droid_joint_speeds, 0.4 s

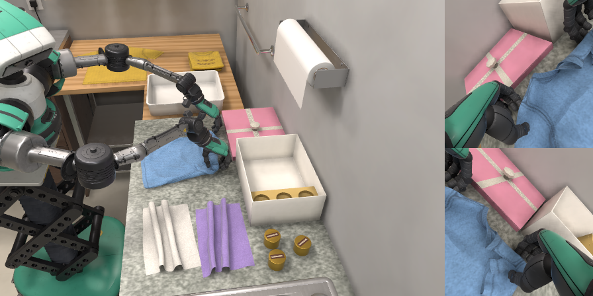R joints 95 28 -95 71 71 -58 37, 658 -103 29, -11 -2 -99, 97 20 -11, 31, tips 15 25 124, 21 71 126, 4 70 125, -12 70 122, -28 68 110. L joints 92 29 -90 71 69 -59 34, 658 109 25, -12 2 -99, -97 21 12, 32, tips 15 -24 124, 21 -71 125, 4 -70 125, -12 -65 122, -28 -70 109. Torso joints 231. Base. Camera 546 -1044 890, 11 76 -64, 99 -14 0

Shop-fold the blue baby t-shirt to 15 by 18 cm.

[-0.02, 0.11, -0.02, 0.19, -0.25, 0.17, 0.20, 0.69, 0.000, 0.004, 0.001, -0.001, -0.006, 0.001, 0.001, -0.003, 0.001, 0.000, 0.000, 0.000, 0.002, 0.002, 0.000, -0.03, 0.09, -0.01, 0.15, -0.21, 0.17, 0.16, 0.69, 0.000, -0.005, 0.002, 0.000, 0.004, 0.003, 0.000, 0.000, 0.000, 0.000, 0.000, 0.000, 0.000, 0.000, 0.000, 0.000, 0.000, 0.000, 0.000]
